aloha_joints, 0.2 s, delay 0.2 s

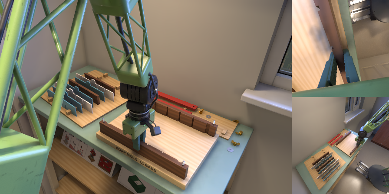R joints 7 29 128 -2 24 104, 654 -72 57, -1 -1 -100, -94 33 0, 17. Torso joints 602. Base. Camera 121 -242 632, 80 23 -55, 29 -96 3
[0.115, 0.506, 2.230, -0.029, 0.410, 1.818, 0.17, 0.602, 0.000, 0.000, 0.000]

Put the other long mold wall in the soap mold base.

[0.116, 0.511, 2.233, -0.023, 0.401, 1.811, 0.29, 0.602, 0.000, 0.000, 0.000]
